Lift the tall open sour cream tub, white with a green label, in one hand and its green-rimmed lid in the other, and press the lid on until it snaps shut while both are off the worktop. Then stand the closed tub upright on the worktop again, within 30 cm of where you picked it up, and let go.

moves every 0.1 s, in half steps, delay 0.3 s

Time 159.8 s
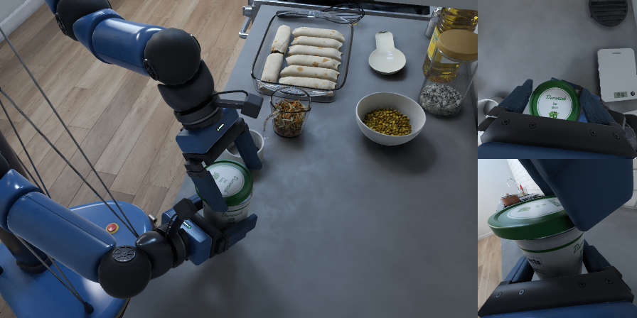C548 R493661368568526568571500429082e386637371 L495640360535590475445498416093e426603436

L499510502
hold
hold
hold
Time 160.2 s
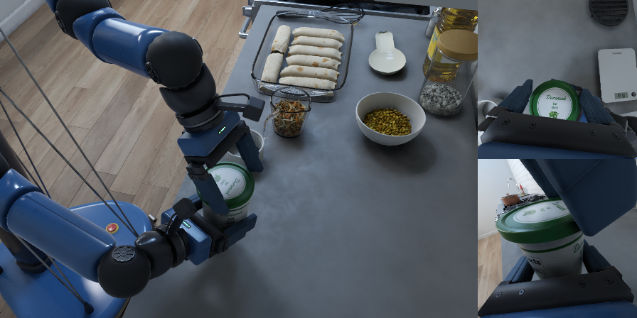C548 R493661368568526568571500429082e386637371 L495641360535590475445498416093e426603437

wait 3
L499498502
hold
hold
R499496502500500500490 L497498500500500500490
hold
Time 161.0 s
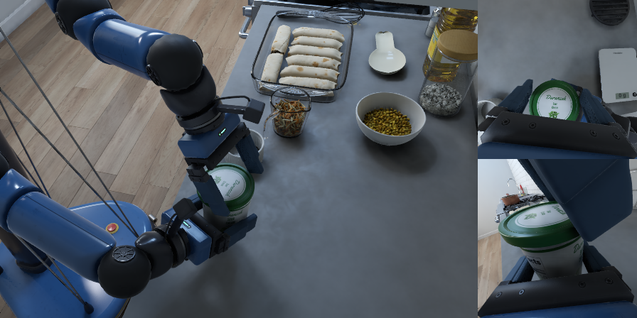C548 R493661368568526568571500429082e386637371 L495642360535590475445498416093e426603437

L499500502
R498496499 L499502502
R498492499 L499504502
R500490500 L497506500
R499490502 L496508502
R499488502 L497508503
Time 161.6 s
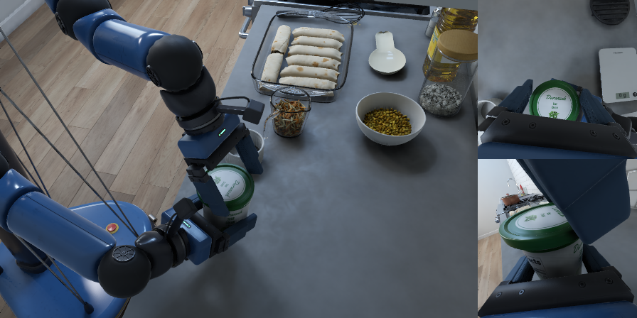C548 R493660368568526568571500429081e386637371 L495642360535590475445498416092e426603437

R500486500 L499510504
L499512504
R501486498498500496500 L497514503
hold
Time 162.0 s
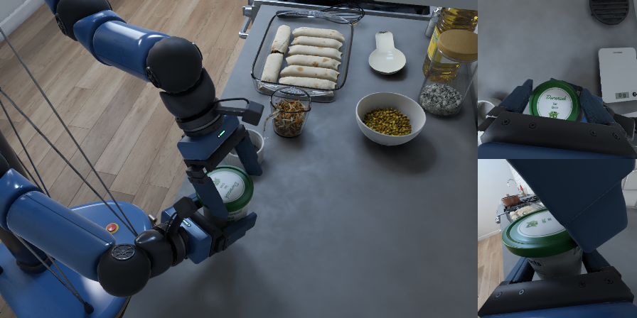C548 R493660368568526568570501429081e386637371 L495643360535590474445497416092e426604437

hold
L496516505502500501500
hold
R498492499500500500505 L496514505502500501505
